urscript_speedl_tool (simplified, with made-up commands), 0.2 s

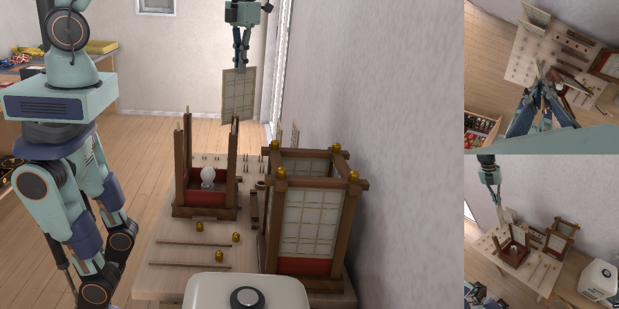R 34 214 1118, 1 100 0, 60 0 -80, 5. Base. Camera 601, 2 41 91, 100 -4 0

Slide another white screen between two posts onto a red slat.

speedl(in_tool([-0.183, 0.037, -0.180, 0.01, 0.01, 1.13]), a=5)
rq_move(255)
set_base([0.000, 0.000, 0.00])
